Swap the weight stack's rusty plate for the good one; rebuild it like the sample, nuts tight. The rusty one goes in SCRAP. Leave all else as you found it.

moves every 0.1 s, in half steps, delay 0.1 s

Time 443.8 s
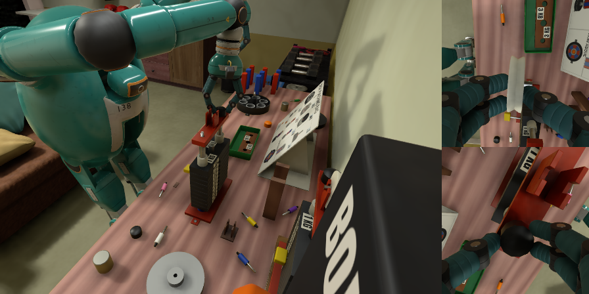C536 R507578401494599491400494495025t500479645i512520647m488521647e457526354 L516554455496600502592504462009t500513645i512487646m488487646e491501523

R500500500496616489500t500516494i500486495
R500500500496616489500i500487496e494484497
R498500501496618489500
R500500500496618489500
R500500500496616489500e493482499
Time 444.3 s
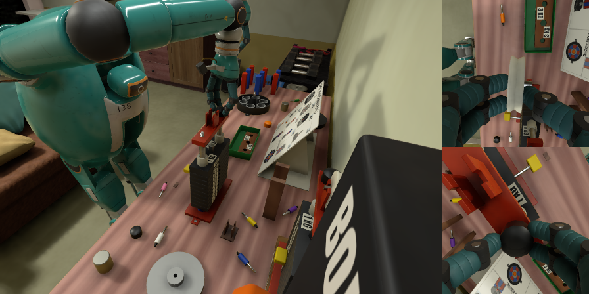C536 R506578400496600494449503586023t500479645i512519646m488519646e455523353 L515554455496600502592504462009t500513645i512487646m488487646e491501523

R501500502496616489500
R501500502496616489500
R500500500496618489500e495478503
R500500500496616489500i500490497m500492497
R501500502494618490500e494476510
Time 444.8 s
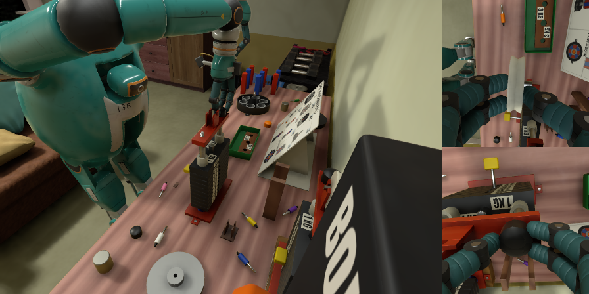C536 R506578401498600494553506585023t500478646i512518646m488518646e453518353 L515554455496600502592504462009t500513645i512487646m488487646e491501523

R501498502494618490500
R501500502496616489500e496476514
R501500502496616489500
R501500502496616489500
R502500503496618489500e497476520
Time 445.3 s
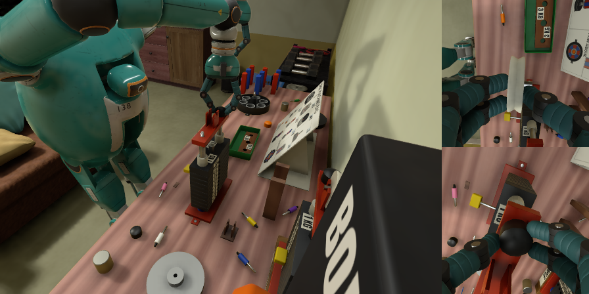C536 R506578401500600491600500493023t500478646i512518646m488519646e452512355 L515554455496600502592504462009t500513645i512487646m488487646e491501523

R503500501497618490500
R503500501496618489500e497476523
R503498501496616489500
R504498500496616489500i500489497m500489496
R503500498496616489500e499478526
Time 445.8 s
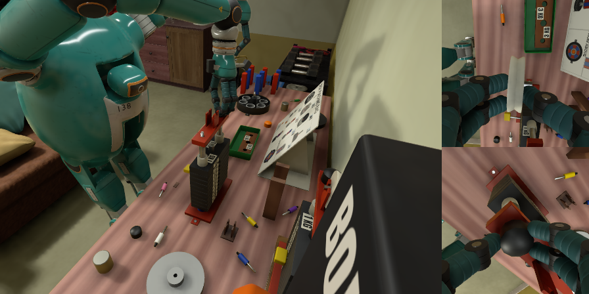C536 R506578401498599489539491408023t500479645i512519646m488520646e451506360 L515554455496600502592504462009t500513645i512487646m488487646e491501523

R503498498494616490500
R503498498495610491500
R502498499497570495500
R501498497498526497500
Rt500513495i500489497m500489497
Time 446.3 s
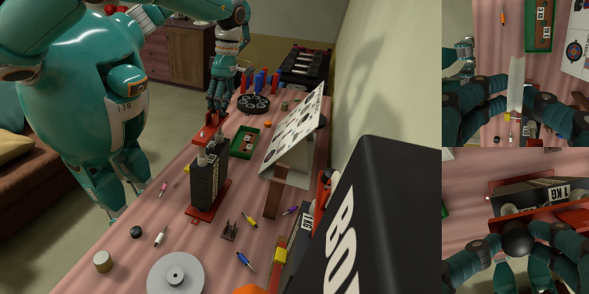C536 R507578401495599490448489415023t500480645i512520647m488520646e451502365 L516554455496600502592504462009t500513645i512487646m488487646e491501523

Rt500511496i500491497m500491497
Rt500509497i500492498m500492498
Rt500503499i500497499m500497499
R501496497501492502500t500499500i500501500m500501500
R500488500501450506500t500498500i500502500m500502500
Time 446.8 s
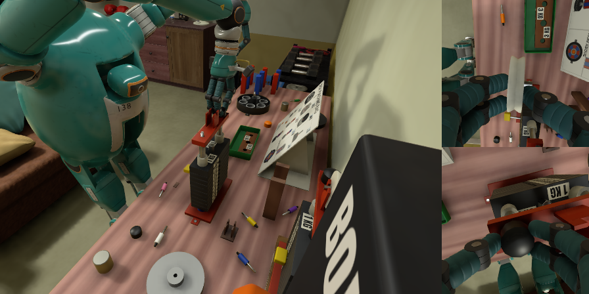C536 R507578401496599489447489416025t500479645i512520647m488521647e450502365 L515554455496600502592504462009t500513645i512487646m488487646e491501523

R500480500502408508500t500498500i500503500m500503500e499504489
R498478501503388510500e497504486
R496480500504384511500t500499500i500503500e499510482
R497490499502382512500t500498500e503518480
R500496500502382512500e505520481
